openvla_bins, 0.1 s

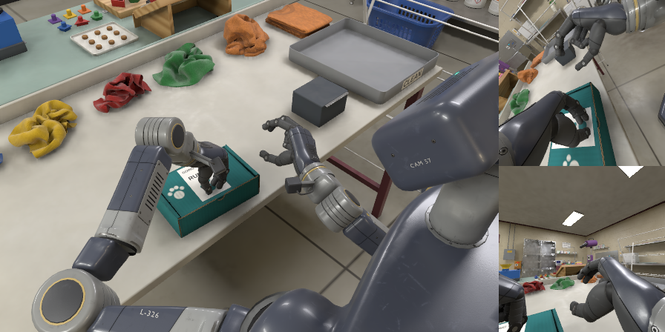R 40 -56 935, -68 -12 72, 20 -98 2, 43, tips 15 18 124, 24 76 125, 7 76 125, -10 40 66, -21 39 59. L -81 44 930, -2 74 68, -57 55 -61, 10, tips 14 -34 125, 24 -59 125, 7 -60 125, -10 -40 66, -22 -39 60. Base. Camera 1555, 0 -72 -69

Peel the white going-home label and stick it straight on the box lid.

128 128 128 128 128 128 116 128 128 128 128 128 128 128 128 128 128 128 128 128 128 128 124 124 118 128 127 127 50 128 129 128 128 127 128 128 127 128 128 128 128 128 128 128 128 128 128
